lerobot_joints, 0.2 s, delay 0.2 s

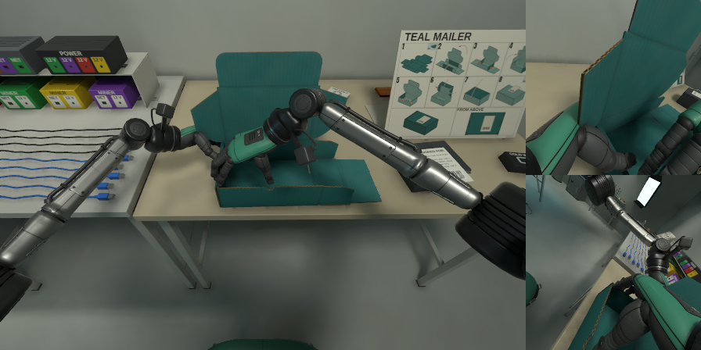R joints 63 26 -61 91 86 -68 -44, 472 41 866, 1 9 -100, -7 99 9, 96, tips 15 -12 123, 21 103 125, 4 109 125, -13 107 122, -28 104 102. L joints 41 34 -34 81 90 -51 10, 575 83 852, -21 -75 -62, -96 27 -1, 75, tips 26 -5 125, 21 -95 125, 4 -94 125, -12 -89 121, -27 -90 108. Torso joints 232. Base. Head 0 42. Camera 137 -2 1279, 65 0 -76, 0 -100 0
{"right_j1.pos": 62.9, "right_j2.pos": 25.9, "right_j3.pos": -60.8, "right_j4.pos": 90.5, "right_j5.pos": 86.1, "right_j6.pos": -68.2, "right_j7.pos": -43.6, "right_grip.pos": 100, "right_thumb_x.pos": 14.7, "right_thumb_y.pos": -12.1, "right_thumb_z.pos": 123.0, "right_index_x.pos": 20.9, "right_index_y.pos": 102.7, "right_index_z.pos": 125.1, "right_middle_x.pos": 4.1, "right_middle_y.pos": 109.3, "right_middle_z.pos": 124.8, "right_ring_x.pos": -12.5, "right_ring_y.pos": 106.8, "right_ring_z.pos": 121.6, "right_little_x.pos": -28.1, "right_little_y.pos": 104.4, "right_little_z.pos": 102.2, "left_j1.pos": 41.3, "left_j2.pos": 34.3, "left_j3.pos": -34.5, "left_j4.pos": 81.1, "left_j5.pos": 89.8, "left_j6.pos": -51.0, "left_j7.pos": 9.8, "left_grip.pos": 78, "left_thumb_x.pos": 26.2, "left_thumb_y.pos": -4.8, "left_thumb_z.pos": 124.9, "left_index_x.pos": 21.5, "left_index_y.pos": -95.2, "left_index_z.pos": 125.2, "left_middle_x.pos": 4.3, "left_middle_y.pos": -94.1, "left_middle_z.pos": 125.2, "left_ring_x.pos": -12.2, "left_ring_y.pos": -89.3, "left_ring_z.pos": 121.4, "left_little_x.pos": -27.2, "left_little_y.pos": -90.4, "left_little_z.pos": 108.4, "t1.pos": 232.3, "forward.pos": 0.0, "left.pos": 0.0, "turn_left.pos": 0.0, "pan.pos": 0.0, "tilt.pos": 42.1}

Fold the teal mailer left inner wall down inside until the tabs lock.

{"right_j1.pos": 64.4, "right_j2.pos": 24.5, "right_j3.pos": -63.2, "right_j4.pos": 88.7, "right_j5.pos": 83.5, "right_j6.pos": -70.6, "right_j7.pos": -41.2, "right_grip.pos": 92, "right_thumb_x.pos": 14.9, "right_thumb_y.pos": -11.6, "right_thumb_z.pos": 122.9, "right_index_x.pos": 20.2, "right_index_y.pos": 91.8, "right_index_z.pos": 127.2, "right_middle_x.pos": 1.7, "right_middle_y.pos": 99.3, "right_middle_z.pos": 127.9, "right_ring_x.pos": -12.6, "right_ring_y.pos": 106.7, "right_ring_z.pos": 121.6, "right_little_x.pos": -28.2, "right_little_y.pos": 104.3, "right_little_z.pos": 102.2, "left_j1.pos": 43.6, "left_j2.pos": 32.7, "left_j3.pos": -34.7, "left_j4.pos": 76.4, "left_j5.pos": 92.3, "left_j6.pos": -55.5, "left_j7.pos": 12.0, "left_grip.pos": 81, "left_thumb_x.pos": 14.3, "left_thumb_y.pos": -2.0, "left_thumb_z.pos": 124.4, "left_index_x.pos": 21.0, "left_index_y.pos": -93.3, "left_index_z.pos": 125.9, "left_middle_x.pos": 4.7, "left_middle_y.pos": -93.9, "left_middle_z.pos": 125.2, "left_ring_x.pos": -12.2, "left_ring_y.pos": -88.7, "left_ring_z.pos": 121.3, "left_little_x.pos": -27.3, "left_little_y.pos": -90.4, "left_little_z.pos": 108.4, "t1.pos": 231.2, "forward.pos": 0.0, "left.pos": -0.1, "turn_left.pos": 0.0, "pan.pos": 0.1, "tilt.pos": 42.1}
